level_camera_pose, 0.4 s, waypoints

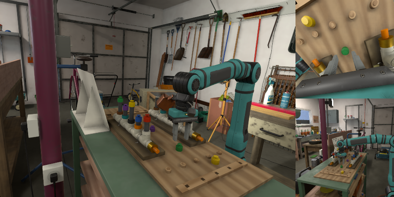R 153 305 667, 0 100 0, -94 0 -34, 43. Camera 376, 1 22 98, 100 -6 0
R538576417500600500406500466043

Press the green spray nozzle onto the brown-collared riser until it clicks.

R538580417500600501406500466043
